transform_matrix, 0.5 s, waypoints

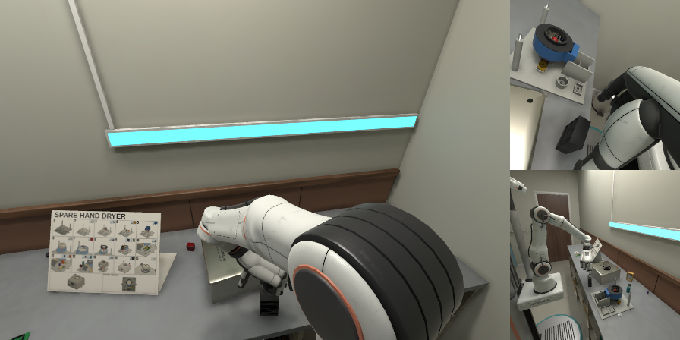R 432 -4 144, 0 0 -100, -30 -95 0, 97, tips 21 -15 175, 21 145 177, 9 62 106, -14 57 94, -30 56 85. Base. Camera 30 135 776, 86 -21 -47, -24 -97 0
matrix: 0.954 -0.300 -0.004 0.432 -0.300 -0.954 -0.001 -0.004 -0.003 0.002 -1.000 0.144; gripper: 0.097; thumb: 0.021 -0.015 0.175; index: 0.021 0.145 0.177; middle: 0.009 0.062 0.106; ring: -0.014 0.057 0.094; little: -0.030 0.056 0.085
base: 0.000 0.000 0.000

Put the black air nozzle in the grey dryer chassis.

matrix: 0.954 -0.300 -0.003 0.429 -0.300 -0.954 -0.001 -0.005 -0.003 0.002 -1.000 0.146; gripper: 0.058; thumb: 0.022 0.012 0.177; index: 0.021 0.117 0.178
base: 0.000 -0.001 0.000
